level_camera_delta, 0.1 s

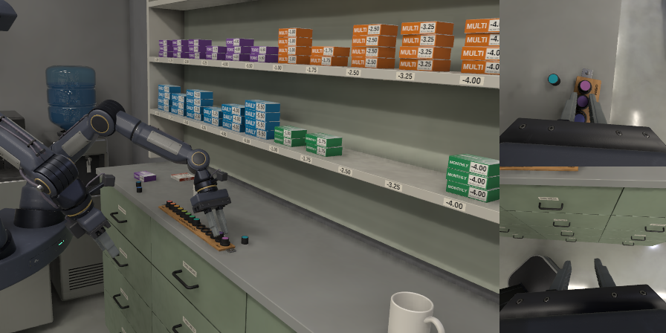R -319 452 1049, 37 87 33, 67 0 -74, 42. L -70 509 1330, 34 84 -42, -78 0 -63, 21. Camera 548, 1 23 97, 100 -4 0

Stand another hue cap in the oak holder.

R500500500500500500500 L500506500500500500521
